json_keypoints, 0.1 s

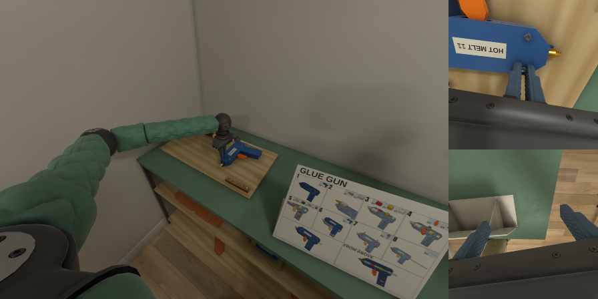R 645 -560 1168, 0 0 -100, 0 -100 0, 110. L 788 272 854, 0 1 -100, -93 36 0, 8. Base. Head 20 40. Camera 142 26 1479, 71 26 -65, 34 -94 0
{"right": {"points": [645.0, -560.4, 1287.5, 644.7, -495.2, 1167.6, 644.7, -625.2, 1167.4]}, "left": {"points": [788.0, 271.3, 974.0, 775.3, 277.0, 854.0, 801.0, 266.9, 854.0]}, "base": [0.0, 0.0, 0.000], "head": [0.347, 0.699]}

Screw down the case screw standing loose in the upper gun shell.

{"right": {"points": [644.8, -560.2, 1287.6, 644.6, -495.1, 1167.7, 644.6, -625.1, 1167.6]}, "left": {"points": [788.1, 271.0, 973.6, 776.7, 276.7, 853.6, 799.5, 266.8, 853.6]}}
